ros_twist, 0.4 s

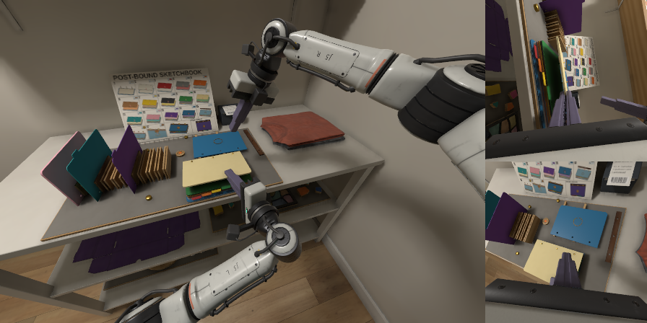R 626 -11 177, 20 40 -89, 37 -87 -31, 0. L 517 10 67, 90 42 -14, 14 3 99, 3. Base. Camera 154 -6 438, 75 -5 -66, -7 -100 0

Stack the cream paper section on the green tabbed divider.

right_twist: {linear: {x: 0.000, y: 0.000, z: 0.000}, angular: {x: 0.00, y: 0.00, z: 0.00}}
right_gripper: {position: 0.000}
left_twist: {linear: {x: -0.005, y: 0.005, z: -0.001}, angular: {x: 0.00, y: 0.00, z: 0.00}}
left_gripper: {position: 0.000}
cmd_vel: {linear: {x: 0.000, y: 0.000}, angular: {z: 0.000}}
